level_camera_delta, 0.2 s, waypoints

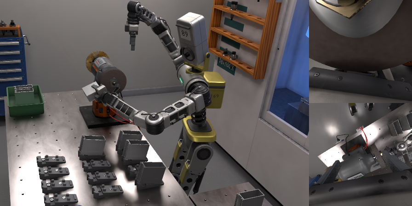R -82 517 1855, 0 100 0, 12 0 -99, 110. L -271 771 1772, -57 8 81, 36 92 16, 44. Base. Camera 1010, 3 42 91, 100 -8 0

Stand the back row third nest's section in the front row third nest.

R503499501500500500500 L507493502499500502490 B500500500
